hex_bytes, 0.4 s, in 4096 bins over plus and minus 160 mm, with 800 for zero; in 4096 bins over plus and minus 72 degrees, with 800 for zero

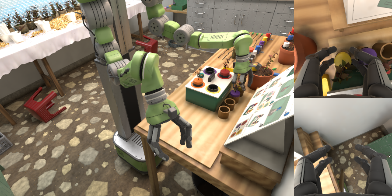R 31 457 317, 25 84 -48, -89 0 -46, 61, tips 19 -39 146, 18 39 147, -18 39 146, -18 -39 147. L 463 630 807, 16 97 -20, -79 0 -61, 31, tips 19 23 147, 18 -24 147, -18 -30 148, -18 30 148. Base. Camera 707, -7 63 77, 99 11 0

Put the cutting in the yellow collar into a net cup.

8008008008008008008238008008008008008008008008008008008008C48404CE800800800D4780079E7F18008837E28008917D980077C7E1800800800
